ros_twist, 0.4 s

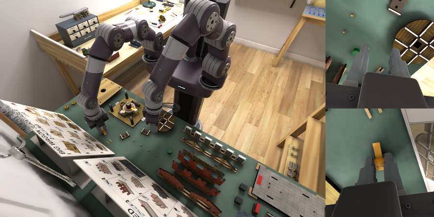R 540 -168 784, 1 0 -100, 97 -25 1, 17. L 416 91 892, -1 0 -100, -92 -39 0, 34. Base. Camera 731 349 1508, -52 -36 -77, -58 82 1

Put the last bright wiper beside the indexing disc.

right_twist: {linear: {x: -0.032, y: -0.006, z: 0.109}, angular: {x: 0.00, y: 0.00, z: 0.05}}
right_gripper: {position: 0.008}
left_twist: {linear: {x: 0.000, y: 0.000, z: 0.000}, angular: {x: 0.00, y: 0.00, z: 0.00}}
left_gripper: {position: 0.034}
cmd_vel: {linear: {x: 0.000, y: 0.000}, angular: {z: 0.000}}
